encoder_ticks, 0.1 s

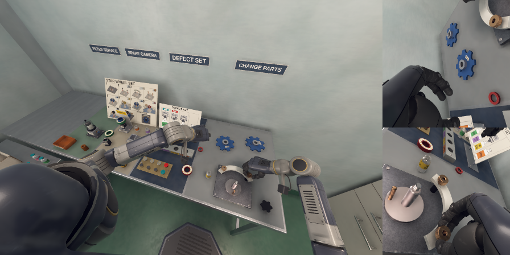R joints 59 31 -66 91 61 -83 -58, 449 -172 951, 0 2 -100, 34 94 2, 16, tips 14 31 124, 24 63 125, 6 62 125, -10 40 62, -21 40 56. L joints 54 53 -89 112 32 -60 -19, 512 116 1053, 51 25 -83, -44 90 0, 35, tips 15 -22 125, 24 -72 125, 7 -72 125, -10 -40 66, -21 -39 60. Torso joints 714. Base. Camera 110 24 1575, 65 21 -73, 31 -95 0
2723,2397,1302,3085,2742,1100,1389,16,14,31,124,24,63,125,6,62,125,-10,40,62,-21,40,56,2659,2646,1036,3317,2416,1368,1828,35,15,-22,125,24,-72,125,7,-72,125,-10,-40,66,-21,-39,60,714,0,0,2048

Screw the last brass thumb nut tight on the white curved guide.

2815,2223,1274,3228,2458,1167,1665,1,18,49,118,23,54,122,6,53,121,-10,40,59,-21,40,55,2660,2646,1036,3316,2417,1368,1828,35,15,-22,125,24,-72,125,7,-72,125,-10,-39,65,-21,-39,60,714,0,0,2048
